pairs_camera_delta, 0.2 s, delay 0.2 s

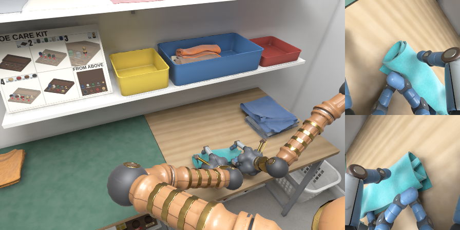R 315 217 1128, -32 5 95, 21 98 2, 44, tips 0 -47 179, 139 0 161, 0 17 179, 22 0 137. L 167 242 1097, -19 2 98, -21 -98 -1, 53, tips 0 55 179, 140 0 161, 0 -18 179, 23 0 138. Base. Camera 920, 1 -77 -64

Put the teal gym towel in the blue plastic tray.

R: position x=+2 y=+4 z=-5 rotation rx=-0.8 ry=+0.0 rz=+0.0 grip=+8 thumb thumb_x=+0 thumb_y=-8 thumb_z=+0 index index_x=+1 index_y=+0 index_z=-1 middle middle_x=+0 middle_y=+0 middle_z=+0 ring ring_x=+0 ring_y=+0 ring_z=+0 | L: position x=+2 y=+4 z=-5 rotation rx=-0.1 ry=+0.0 rz=+0.0 grip=+1 thumb thumb_x=+0 thumb_y=+0 thumb_z=+0 index index_x=+0 index_y=+0 index_z=+0 middle middle_x=+0 middle_y=+0 middle_z=+0 ring ring_x=+0 ring_y=+0 ring_z=+0 | base forward=+0 left=+0 turn_left=+0.0
